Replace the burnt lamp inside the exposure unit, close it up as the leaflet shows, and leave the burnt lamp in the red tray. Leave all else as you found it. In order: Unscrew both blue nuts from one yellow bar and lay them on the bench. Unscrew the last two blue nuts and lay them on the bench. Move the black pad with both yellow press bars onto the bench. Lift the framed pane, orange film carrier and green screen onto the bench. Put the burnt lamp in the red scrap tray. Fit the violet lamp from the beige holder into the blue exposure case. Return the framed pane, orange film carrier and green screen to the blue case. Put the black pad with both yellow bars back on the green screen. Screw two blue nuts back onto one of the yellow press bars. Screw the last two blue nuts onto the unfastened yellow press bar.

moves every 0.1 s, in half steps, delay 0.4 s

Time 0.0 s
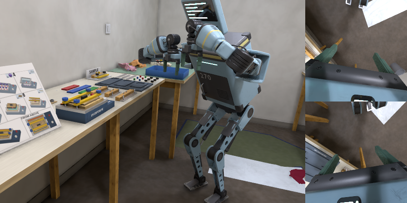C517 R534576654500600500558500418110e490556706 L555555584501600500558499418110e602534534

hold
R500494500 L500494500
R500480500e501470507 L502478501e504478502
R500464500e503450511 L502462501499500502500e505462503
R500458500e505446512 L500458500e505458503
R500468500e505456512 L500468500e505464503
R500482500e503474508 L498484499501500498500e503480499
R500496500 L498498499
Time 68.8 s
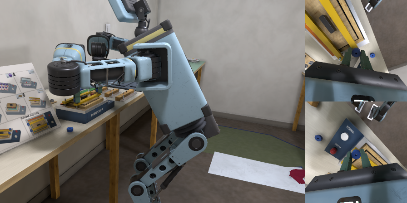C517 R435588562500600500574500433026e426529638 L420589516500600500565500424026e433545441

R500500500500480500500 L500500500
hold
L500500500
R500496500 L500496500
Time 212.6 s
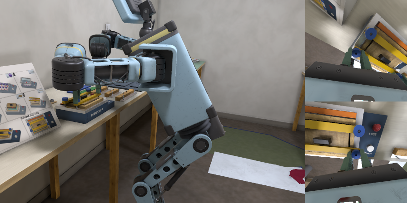C517 R435589562500600499521501598025e435524638 L420590516501600500519500598024e436541441

R500502500502582501500 L498500499499582502500
R500502500500536500500 L500500500499536502500
hold
hold
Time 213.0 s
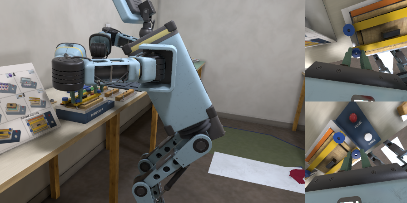C517 R435589562500600500591500542025e436520637 L420591516501600500590499543024e436542441

R500502500500452500515 L500500500500452500515
R500502500500404500508 L500500500500406500509e501494498
R500502500500388500500 L500500500500390500500
R500500500499388497500 L500500500500388500500
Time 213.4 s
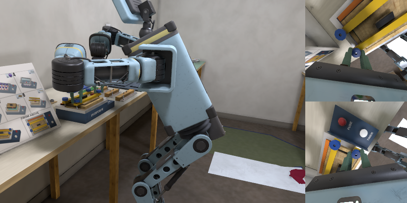C517 R435589562500600500594500534025e436520637 L420591516500600500593500536024e436542441

R500500500499388497500e498512504 L500500500500388500500e500496500
R498500499500388500500 L500500500500388500500
R500500500500390500500 L500500500500388500500
R500500500498390499500 L500500500500390500500e499496502
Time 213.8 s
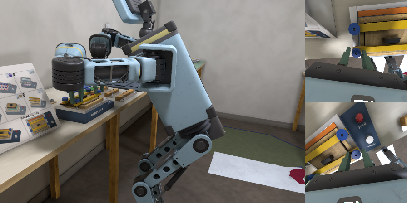C517 R435589562500600500542500591033e435524638 L420591516500600500541500591033e436542441

R500500500498388499500 L500500500500390500500
R500500500500388500500e497508501 L500500500501388498500
R500500500500388500500 L500500500501388498500
R501500498500388500500 L500500500500388500500e499492502
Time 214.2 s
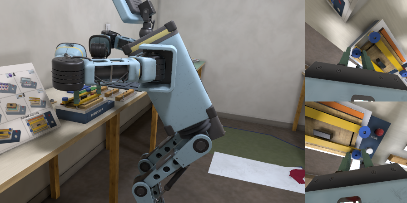C517 R435589562500600500460500592033e434527638 L420591516500600500458500591033e436541441

R500500500501390498500 L500500500500390500500
R500500500501390498500 L500500500500390500500
R500500500498388499500e500508504 L500500500501388498500
R500500500498388499500 L500500500503388499500
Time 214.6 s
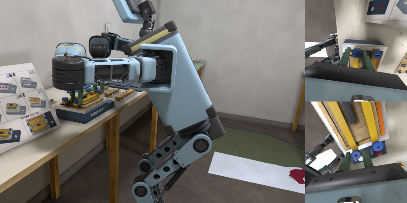C517 R435590562500600500404500529033e434529638 L420591516500600500404500528033e436540441

R500500500500390500500 L500500500502388501500e502492501
R501500498501388498500 L500500500500390500500
R500500500501388498500 L500500500501390498500
R500502500500390500500 L500502500501388498500e499496502
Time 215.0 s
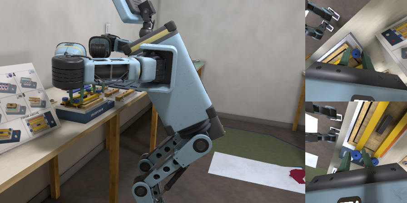C517 R435589562500600500415500447033e434532639 L420590516500600500416500446033e437540440

R500500500498390499500 L500500500500388500500
R500500500501388498500e499502502 L500500500500388500500
R500500500500388500500 L500500500501388498500
R500500500500388500500 L500500500503390499500e502496496
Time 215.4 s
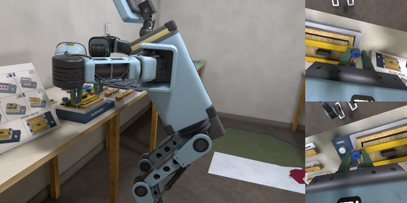C517 R435590562500600500494500400033e434534638 L420591516500600500496500400033e437539441

R499500502500394500487 L500500500500396500487
R500498500500466500500 L500498500500466500500
R501498498500556500500e501490498 L500498500500554500500
R501498498500600500500 L500498500500600500500
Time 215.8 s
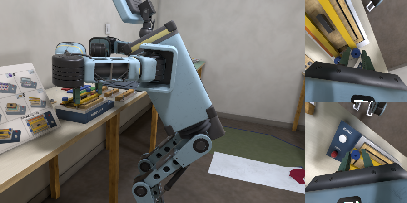C517 R435590562500600500571500430030e433536638 L420591516500600500572500431032e437538441

R501498498500610500492 L500498500499612502492
R501498498500612500500e499488497 L501498498499612502500e502500501
R501498498500612500500 L501498498499612502500
R501498498502612501500 L501498498500612500500
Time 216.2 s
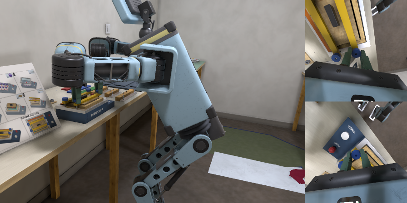C517 R435590562500600500548500412026e433535638 L420591516500600500549500413026e436539441

R500498500502612501500 L501498498499610502500e501500498
R500498500502612501500 L501498498499610502500
R500498500502612501500e501488498 L501498498497612501500
R500498500502612501500 L501498498497612501500
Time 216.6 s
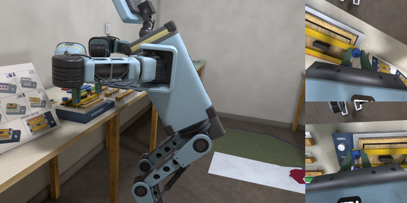C517 R435590562501600500455500411026e434534639 L420591516500600500456500410026e436540441

R500498500502610501500 L501498498499612502500e501498498
R500498500502610501500 L501498498499612502500
R500498500502612501500e502482496 L499498497499612502500
R500498500502612501500 L499498497499612502500
